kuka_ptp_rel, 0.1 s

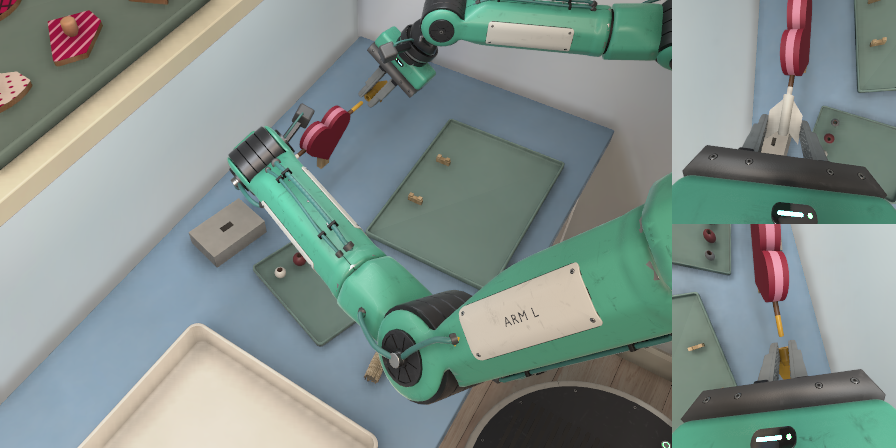R joints 21 18 -28 79 29 -56 114, 676 -180 182, 50 26 -83, 87 -12 48, 14. L joints 31 10 -33 63 45 -55 93, 708 66 183, 36 -48 -80, -88 11 -46, 45. Torso joints 945. Base. Camera 176 633 1033, 36 -50 -79, -83 -55 -3

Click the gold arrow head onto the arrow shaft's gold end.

R: GRIP(0.1)
L: GRIP(35.2)
